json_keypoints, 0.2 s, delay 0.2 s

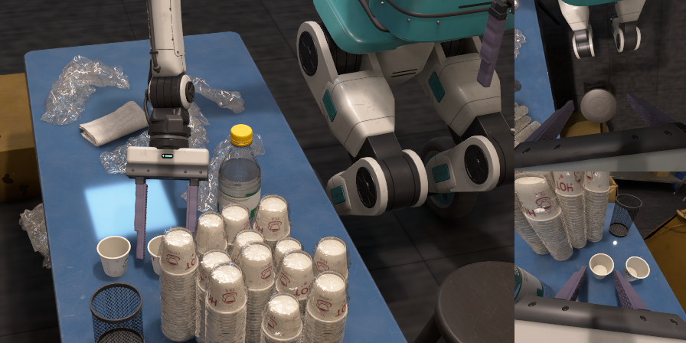R 339 -650 471, 65 -24 -72, -35 -94 0, 64. L 367 -65 723, 0 0 -100, 0 100 0, 128. Camera 1278 -889 1387, -73 30 -61, 35 94 4
{"right": {"points": [260.6, -621.5, 557.6, 353.4, -610.8, 471.3, 324.2, -689.8, 471.2]}, "left": {"points": [366.9, -65.1, 842.9, 367.0, 8.9, 722.9, 366.9, -139.1, 722.9]}}

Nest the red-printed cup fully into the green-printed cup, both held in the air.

{"right": {"points": [260.9, -621.2, 557.9, 349.9, -620.8, 471.6, 328.3, -679.2, 471.6]}}
